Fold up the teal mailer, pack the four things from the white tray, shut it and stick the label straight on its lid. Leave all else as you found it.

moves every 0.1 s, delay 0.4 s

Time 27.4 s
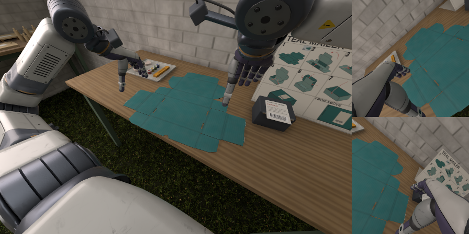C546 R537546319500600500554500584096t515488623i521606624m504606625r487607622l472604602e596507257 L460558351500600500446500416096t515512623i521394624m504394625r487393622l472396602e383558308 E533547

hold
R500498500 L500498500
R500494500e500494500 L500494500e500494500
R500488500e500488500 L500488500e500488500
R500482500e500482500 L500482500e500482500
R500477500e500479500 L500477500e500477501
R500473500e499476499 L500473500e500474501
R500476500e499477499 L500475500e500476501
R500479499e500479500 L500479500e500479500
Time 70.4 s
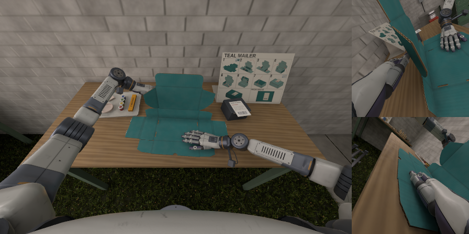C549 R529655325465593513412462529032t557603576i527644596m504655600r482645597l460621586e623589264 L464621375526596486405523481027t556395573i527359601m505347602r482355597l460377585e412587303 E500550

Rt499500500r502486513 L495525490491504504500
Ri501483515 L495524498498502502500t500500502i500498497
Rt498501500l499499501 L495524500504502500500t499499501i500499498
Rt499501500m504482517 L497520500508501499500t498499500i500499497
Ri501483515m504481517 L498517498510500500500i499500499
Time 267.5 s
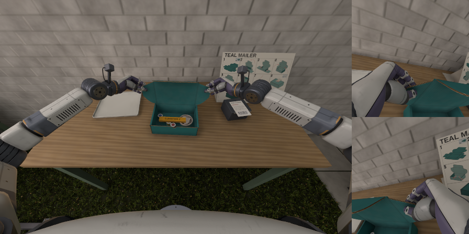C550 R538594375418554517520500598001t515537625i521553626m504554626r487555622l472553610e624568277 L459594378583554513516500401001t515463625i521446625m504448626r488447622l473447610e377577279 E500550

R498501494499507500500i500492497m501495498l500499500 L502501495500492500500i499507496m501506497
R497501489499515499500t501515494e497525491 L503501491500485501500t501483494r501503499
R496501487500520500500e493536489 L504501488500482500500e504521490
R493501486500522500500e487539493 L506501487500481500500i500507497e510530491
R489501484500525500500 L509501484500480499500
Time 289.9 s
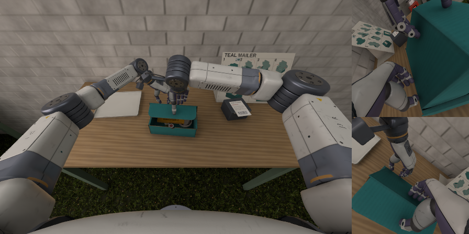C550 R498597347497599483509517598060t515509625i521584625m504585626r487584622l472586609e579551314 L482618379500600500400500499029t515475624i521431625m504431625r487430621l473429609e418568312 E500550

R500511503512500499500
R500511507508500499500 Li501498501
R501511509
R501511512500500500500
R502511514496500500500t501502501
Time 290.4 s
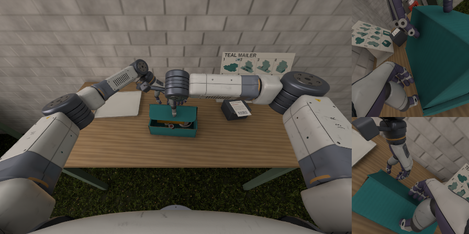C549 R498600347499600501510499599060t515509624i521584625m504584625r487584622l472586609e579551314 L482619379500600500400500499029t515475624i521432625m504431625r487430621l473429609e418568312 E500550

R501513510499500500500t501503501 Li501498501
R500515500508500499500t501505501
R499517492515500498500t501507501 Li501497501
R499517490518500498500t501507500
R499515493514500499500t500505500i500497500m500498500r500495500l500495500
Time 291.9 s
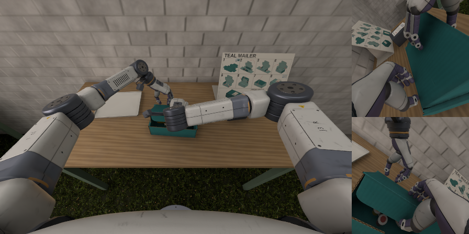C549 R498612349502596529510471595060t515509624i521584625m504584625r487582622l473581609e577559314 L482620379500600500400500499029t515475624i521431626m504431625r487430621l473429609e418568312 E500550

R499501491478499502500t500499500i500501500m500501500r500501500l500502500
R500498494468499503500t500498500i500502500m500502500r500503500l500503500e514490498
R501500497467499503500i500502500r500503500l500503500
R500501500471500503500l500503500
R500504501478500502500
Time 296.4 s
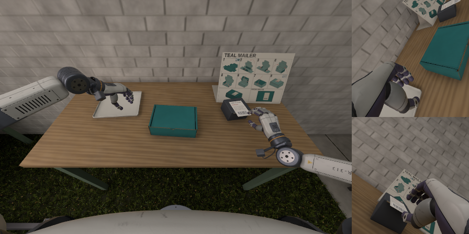C549 R591617347486558580491419557029t515525624i521569626m504570625r487569622l473572609e639556243 L438601356505600506436508424039t514480624i521426625m504426625r487425621l473424609e367556273 E500550

hold
hold
hold
R499499501
hold
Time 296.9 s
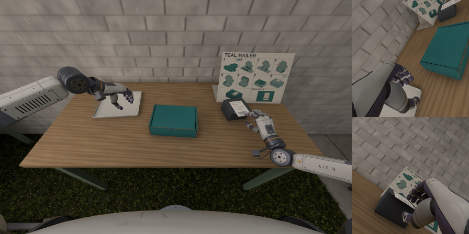C549 R592622349486557581491418556029t515525624i521569626m504570625r487569622l473572609e637559250 L438601356505600506436508424039t514480624i521426625m504426625r487425621l473424609e367556272 E500550

R500500501
hold
hold
R500500501
R501501509
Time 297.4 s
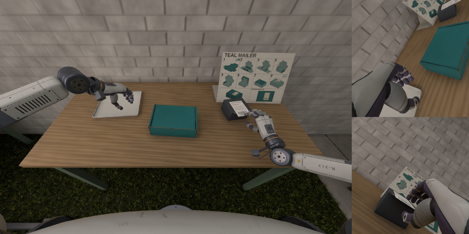C550 R592622350486557581491418556029t515525624i521569626m504570625r487569622l473572609e637560250 L438601356505600506436508424039t514480624i521426625m504426625r487425621l473424609e367556272 E500550

R502502518
R500502521
R498501518t500505500i500494500m500495500r500494500l500495500
R498500510
Rt500505500i500494500m500495500r500494500l500495500
Rt500504500i500494500m500495500r500494500l500495500
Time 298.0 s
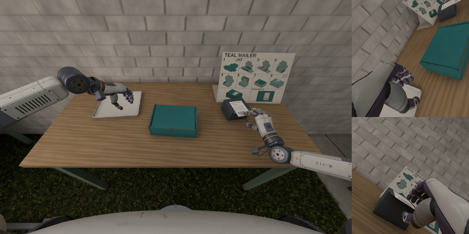C550 R592623353486557581491418556029t515525624i521569626m504570625r487569622l473572609e637561252 L438601356505600506436508424039t514480624i521426625m504426625r487425621l473424609e367556272 E500550

Rt500503500i500494500m500495500r500494500l500494500
Rt500504500i500494500m500495500r500494500l500494500
Rt500504500i500493500m500494500r500494499l500494500
Rt499504500i500493500m500494500r500494499l500494500
Rt499504500i500499499m500494500r500495500l500494500
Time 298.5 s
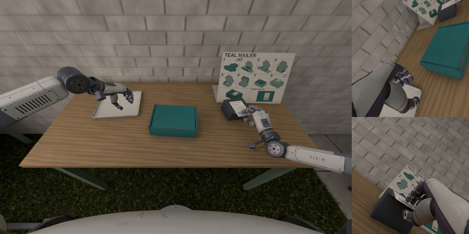C550 R591623358486557581491418556019t515530624i521563626m504564625r487563622l473567609e636562255 L438601356505600506436508424039t514480624i521426625m504426625r487425621l473424609e367556272 E500550

Rt500504500m500499499l500495500
R500501500t500505500m500500499
R500496500499500500500t500503500i500498500m500498499l500497500
R500489501t501506498i500495499m500496499r501497499l500497500
R500480501t501508497i500494498
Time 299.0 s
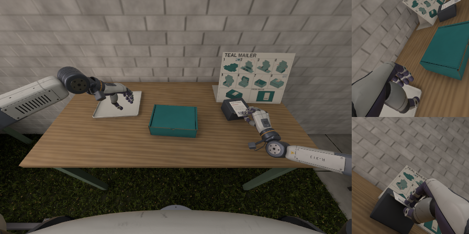C550 R592622358486557581491418556005t515535624i521555627m504556626r487553621l472557610e636562255 L438601356505600506436508424039t514480624i521426625m504426625r487425621l473424609e367556272 E500550

R500474500t501509497i500494498m500496499l500497500
R500468499t501509497i499494498m500496499
R500464500
R500461505t501509497i499494498m501496498
R495461509t501511496i500493497r500499499 L501500501500501500500t501495500i500505500m500505500r500505500l500505500
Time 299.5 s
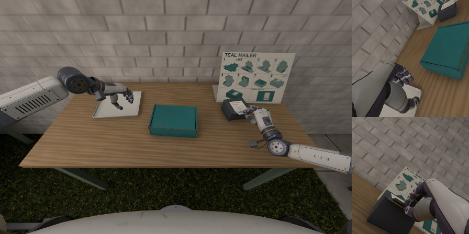C550 R592620358486557581491418557000t515539624i521553625m504554625r488551622l472551610e636560253 L438601356505600506436508424039t514480624i521426625m504426625r487425621l473424609e367556272 E500550

R472471505501502500500 L508501503500505500500i500510500r500510500
R447485497500505500500m500496498e495503525 L515501506500509501500i500504500m500505500r500504500
R433493493500506500500e490509539 L520501508499511502500t500496500i500504500m500505500r500504500l500505500
R432494493500507500500r500501500 L520501509499512502500i500502500m500505500r500503500l500505500
R433495492500507500500 L521501508499512501500t500497500
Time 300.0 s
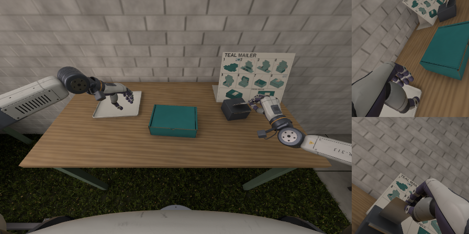C550 R591600360487558581491418557000t515541624i521552625m504552625r488550621l472549610e639554246 L439601356505600506435508424037t515479624i521427625m504427625r487426621l473425609e367556272 E500550

R433494492500507500500 L521500507499512501500t500499500i499500500m500501500
R432493492500506499500e462522562 L521500508499512501500t500494499i500502499m500502499
R433494493500506499500e452522563 L520501508499512501500t500498500i500501500m500501500
R433493493500506500500e442522561 L520501508499512501500t500494498i500503499m500502499
R433495493500507500500e434526555 L520501507500512501500t500502501i500498501m500499501
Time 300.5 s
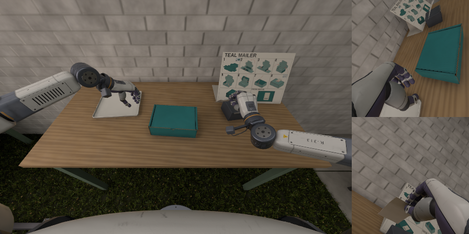C550 R561595357495557582497418557000t515541624i521552625m504552625r488550620l472549610e633560264 L448602359504600504422505437023t515473624i521435625m504435625r487435621l473433609e373557281 E500550

R433498494500505500500e430523547 L520500507500512502500t500501501i500499501
R433502496500503500500e428522537 L520500507499512502500m500499500
R433506499e430519528 L520500508499512501500
R438510500e435516519 L520500507499511501500
R460507500500500500500e459510509 L513500504500507501500
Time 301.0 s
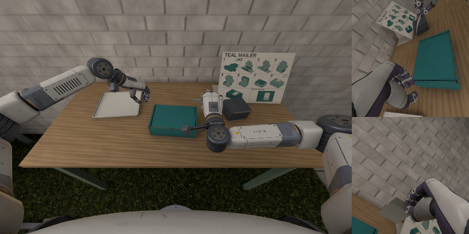C550 R527591353504557582503418557000t515541624i521552625m504552625r488550620l472549610e607572295 L458602363502600502411503455016t515468623i521437625m504437625r487435621l473433609e382559291 E500550

hold
hold
hold
Rt500511496i499494498m500495497r500501500
R499500501 L499501501
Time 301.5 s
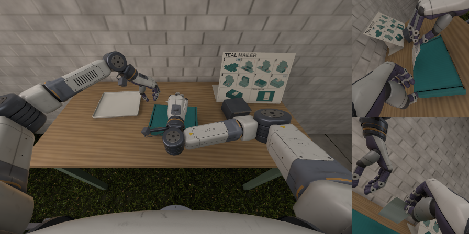C550 R497594352507558581504418557000t515541624i521552625m504552625r488550620l472549610e575581308 L468602366500600500404500473019t515470625i521435626m504436625r487435621l473433609e392559300 E500550

R499501500500501501500
R500505499500503503500t500508497m501496498
R500511498500505504500t500506498i500495498m501497499r500501501e491517494
R499515498501504503500e493524490
R499517498e497526487
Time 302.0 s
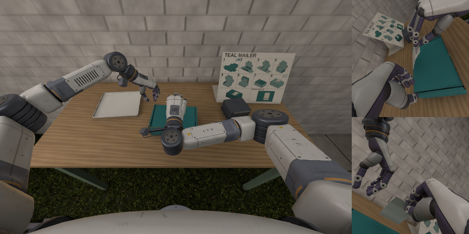C550 R496595352507558581504418557000t515541623i521552625m504552624r488551620l472549610e575581308 L468602366500600500404500473019t515470625i521435626m504436625r487435621l473433609e392560300 E500550

R500514499500501500500m500496498e500521488
R500513498e500517489
R500513495e500517488
R499515492e500521485 L500500500
R499516490e500524483
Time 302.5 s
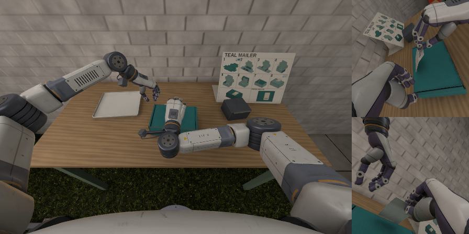C550 R496600352508557581511418556000t515540624i521552625m504552625r488552621l472549610e572589305 L468602366500600500404500473019t515470625i521435626m504436625r487435621l473433609e392559300 E500550

R499516489e499524481
R499516489e499523480
R498516490e499521480
R499515492e499515486
R499512493
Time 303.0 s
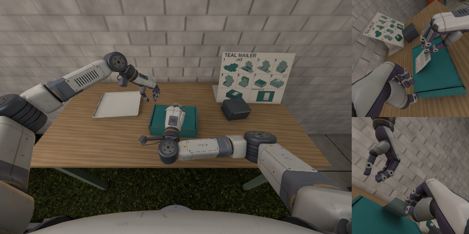C550 R496607349509558581511418557000t515540624i521552625m504552625r488552621l472549610e572600298 L468602366500600500404500473019t515470625i521435626m504436625r487435621l473433609e392560300 E500550

R500507496
hold
hold
R500500500
hold
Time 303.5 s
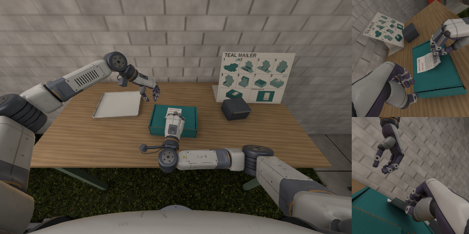C550 R495614344509558581511418557000t515540624i521552625m504552625r488552621l472549610e572608290 L468602366500600500404500473019t515470625i521435626m504436625r487435621l473433609e392560300 E500550

hold
hold
R500499499
hold
R500500499
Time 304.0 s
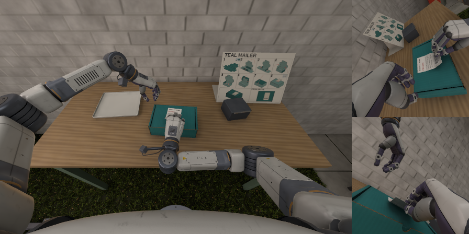C550 R495615344509558581511418557000t515540624i521552625m504552625r488552621l472549610e572609289 L468602366500600500404500473019t515470625i521435626m504436625r487435621l473433609e392559300 E500550

hold
hold
R501500499500498500500
R503500499500497500500
R504500500500496500500
